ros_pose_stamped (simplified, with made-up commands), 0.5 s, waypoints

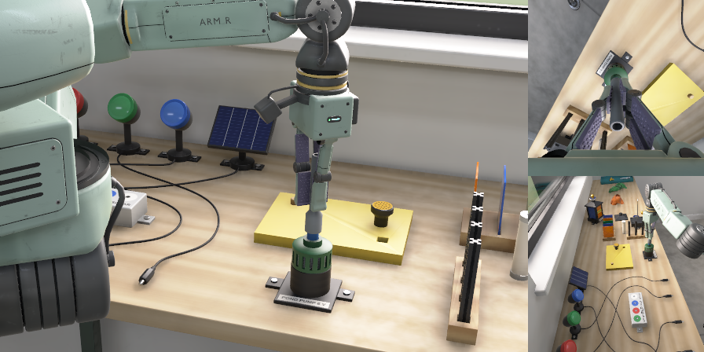R 628 82 149, 0 1 -100, 28 96 1, 11. Base. Camera 16 -612 576, 55 73 -40, 80 -60 2
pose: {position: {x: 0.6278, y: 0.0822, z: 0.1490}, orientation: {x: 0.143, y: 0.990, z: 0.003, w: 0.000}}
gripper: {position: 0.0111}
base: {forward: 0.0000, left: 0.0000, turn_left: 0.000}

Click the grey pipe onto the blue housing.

pose: {position: {x: 0.6275, y: 0.0813, z: 0.1400}, orientation: {x: 0.144, y: 0.990, z: 0.001, w: 0.000}}
gripper: {position: 0.0062}
base: {forward: 0.0001, left: -0.0001, turn_left: 0.000}
